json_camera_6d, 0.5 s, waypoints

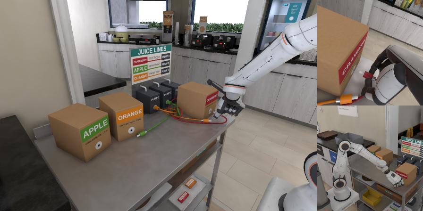R 339 61 984, -23 77 60, 70 -30 65, 4, tips 27 48 154, 26 83 157, 9 65 88, -14 62 79, -32 60 72. Base. Camera 504, 2 -90 -44
{"arm": {"position": [0.339, 0.061, 0.984], "rotation": [-0.677, -0.567, 0.468, 0.700, -0.301, 0.648], "gripper": 0.004, "thumb": [0.027, 0.048, 0.154], "index": [0.026, 0.083, 0.157], "middle": [0.009, 0.065, 0.088], "ring": [-0.014, 0.062, 0.079], "little": [-0.032, 0.060, 0.072]}, "base": [0.000, 0.000, 0.000]}

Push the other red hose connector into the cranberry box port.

{"arm": {"position": [0.324, 0.056, 0.997], "rotation": [-0.718, -0.526, 0.455, 0.662, -0.318, 0.679], "gripper": 0.000, "thumb": [0.028, 0.057, 0.150], "index": [0.027, 0.073, 0.151], "middle": [0.009, 0.065, 0.088], "ring": [-0.014, 0.062, 0.079], "little": [-0.031, 0.059, 0.071]}, "base": [0.000, 0.000, 0.001]}
